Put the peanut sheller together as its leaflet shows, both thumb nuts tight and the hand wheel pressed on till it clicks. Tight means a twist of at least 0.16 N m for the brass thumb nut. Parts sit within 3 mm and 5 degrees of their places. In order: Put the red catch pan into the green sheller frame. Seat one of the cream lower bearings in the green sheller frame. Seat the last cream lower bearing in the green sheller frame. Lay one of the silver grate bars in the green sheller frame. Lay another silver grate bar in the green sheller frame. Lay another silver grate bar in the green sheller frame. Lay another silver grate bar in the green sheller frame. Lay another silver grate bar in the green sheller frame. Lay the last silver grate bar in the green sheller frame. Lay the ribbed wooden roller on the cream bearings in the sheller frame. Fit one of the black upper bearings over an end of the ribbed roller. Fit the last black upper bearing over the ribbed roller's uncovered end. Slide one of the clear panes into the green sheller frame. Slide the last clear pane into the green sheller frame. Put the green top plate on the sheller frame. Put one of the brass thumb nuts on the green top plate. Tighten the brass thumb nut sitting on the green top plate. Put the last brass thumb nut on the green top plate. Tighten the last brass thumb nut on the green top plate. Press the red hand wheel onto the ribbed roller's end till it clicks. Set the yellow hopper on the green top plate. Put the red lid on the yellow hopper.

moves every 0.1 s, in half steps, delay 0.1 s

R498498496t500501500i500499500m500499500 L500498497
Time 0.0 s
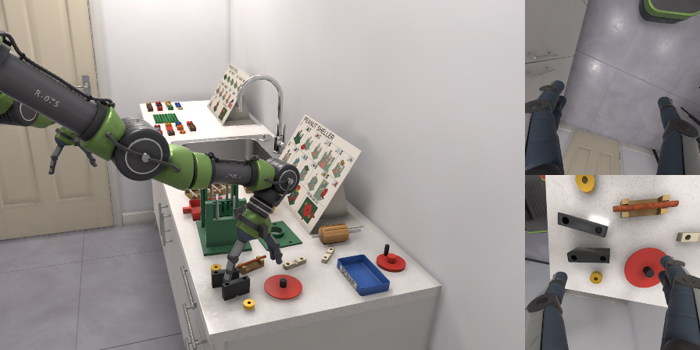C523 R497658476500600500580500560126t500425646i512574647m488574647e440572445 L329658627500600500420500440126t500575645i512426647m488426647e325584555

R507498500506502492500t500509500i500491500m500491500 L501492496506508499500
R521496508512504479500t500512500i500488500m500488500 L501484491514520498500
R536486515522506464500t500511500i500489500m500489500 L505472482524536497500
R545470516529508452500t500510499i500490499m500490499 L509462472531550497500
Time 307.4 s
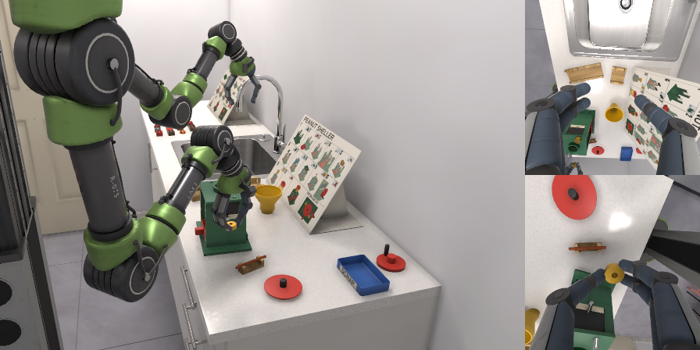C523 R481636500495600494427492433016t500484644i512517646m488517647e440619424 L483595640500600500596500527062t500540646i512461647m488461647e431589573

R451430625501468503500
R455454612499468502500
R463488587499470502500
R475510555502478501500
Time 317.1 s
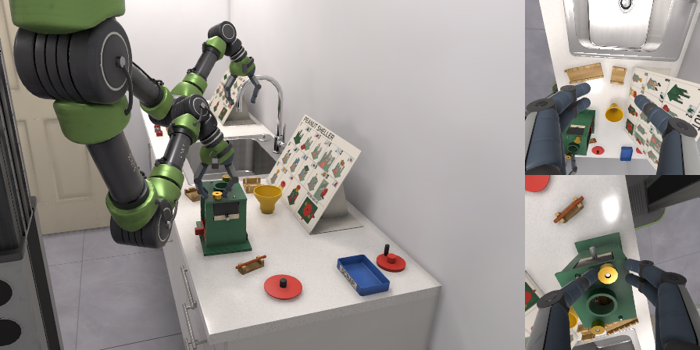C523 R469632525494600499401494488036t500472646i512525646m488525646e440612446 L483595640500600500596500528062t500540646i512461647m488461647e431589573

R488500471
R474500463t500504500
R456500466
R443498487t500505499
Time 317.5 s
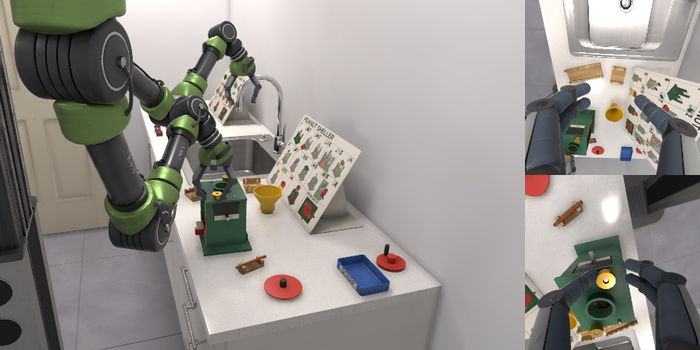C523 R467632521494600499401494488038t500471646i512525646m488525646e438614442 L483595640500600500596500527062t500540646i512461647m488461647e431589573

R435498515t500507498
R452498548
R485498575
R527500567t500499500
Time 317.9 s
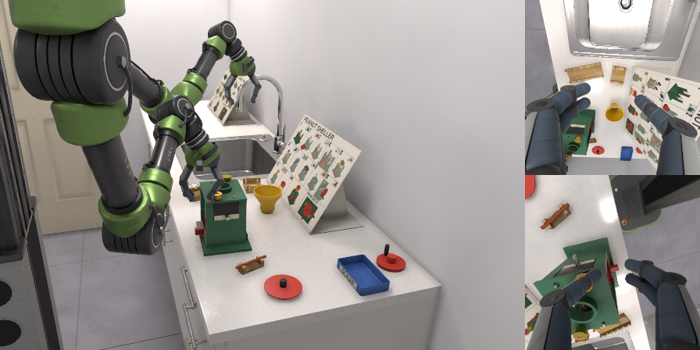C523 R459632524494600499401494488031t500477645i512525646m488525646e436612446 L483595640500600500596500527062t500540646i512461647m488461647e431589573

R561500533t500497501
R564498490
R548498458
R520498443t500499500
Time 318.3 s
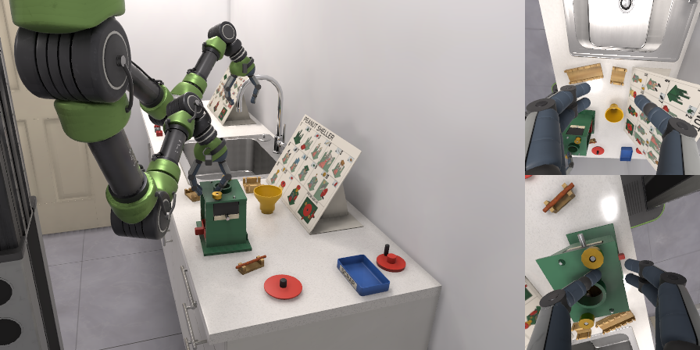C523 R466633530494600499401494488033t500475645i512525646m488525646e439610450 L483595641500600500596500528062t500540646i512461647m488461647e431589573

R497498443
R476500449
R457500462
R443500487t500504499
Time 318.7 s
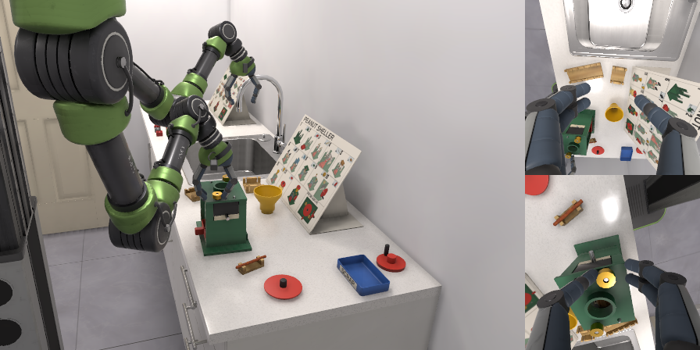C523 R467633521494600499401494488038t500471646i512525646m488525646e438614442 L483595640500600500596500527062t500540646i512461647m488461647e431589573

R436500516t500505499
R452498548t500506499
R483498576
R528500571t500501500
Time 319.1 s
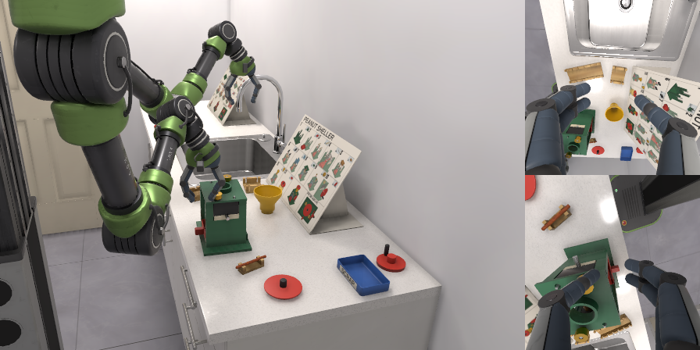C523 R459632523494600499401494488031t500477645i512525646m488525646e436612446 L483594639500600500596500527062t500540646i512461647m488461647e431589573

R568500536t500499500
R573498493t500498501
R547496464t500497501
R513498452
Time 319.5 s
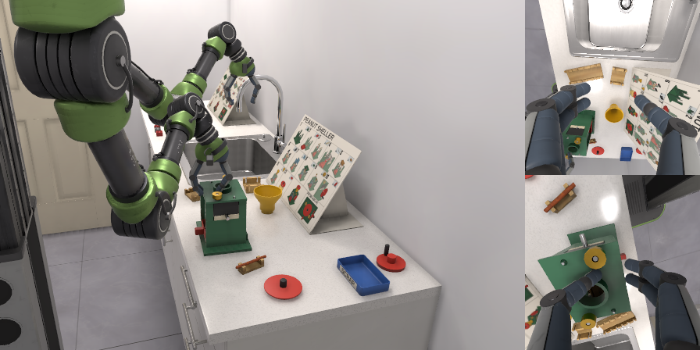C523 R468633530494600499401494488033t500476645i512525646m488525646e440611449 L483595641500600500596500528062t500540646i512461647m488461647e431589573

R495498455
R488500459
R480500462
R485500466t500503499
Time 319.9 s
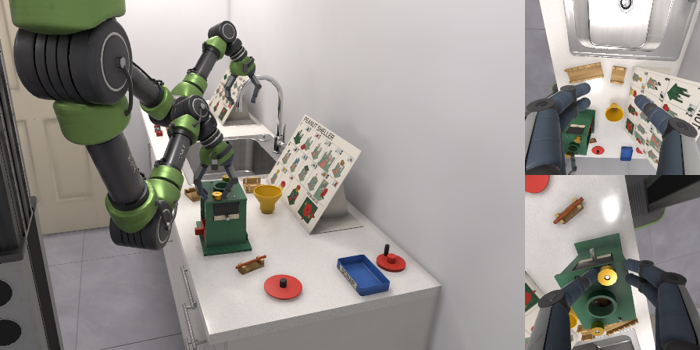C523 R468633522494600500401494488037t500471646i512525646m488525646e439613443 L483595640500600500596500527062t500540646i512461647m488461647e431589573

R502500473
R518498495t500505499
R526498525t500502499
R517498541t500499500
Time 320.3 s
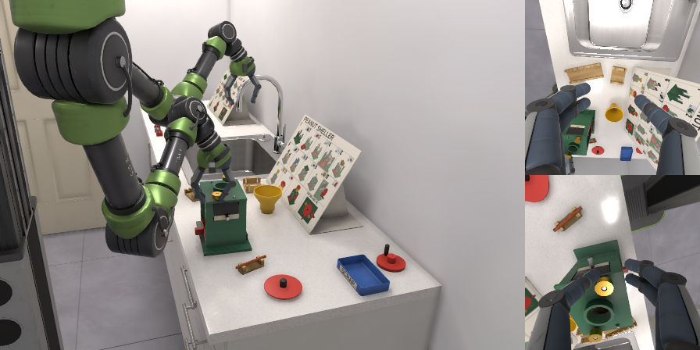C523 R469633520494600499401494488034t500475645i512525646m488525646e440614442 L483595640500600500596500528062t500540646i512461647m488461647e431589573

R498500535t500499500
R485498514
R485498489
R484498470
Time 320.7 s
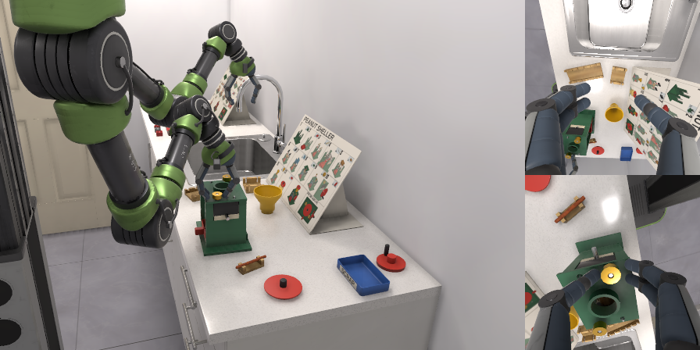C523 R469633525494600499401494488035t500474645i512525646m488525646e440612446 L483595640500600500596500527062t500540646i512461647m488461647e431589573

R479498460t500501500
R485500462t500503500
R500500473
R518500495t500504499
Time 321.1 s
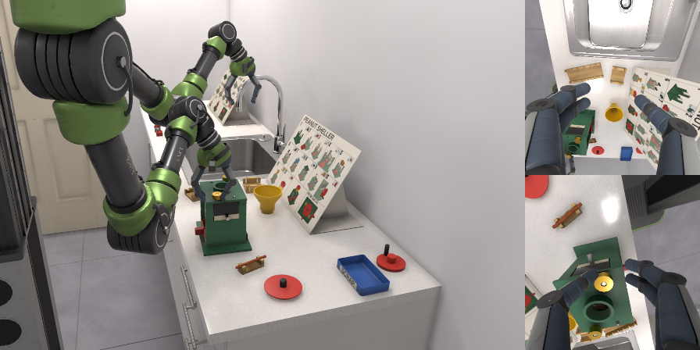C523 R467633520494600499401494488036t500472646i512525646m488525646e439614441 L483595640500600500596500527062t500540646i512461647m488461647e431589573

R527498527t500501500
R525498541501482498500
R514498536501452496500
R505496518502422494500
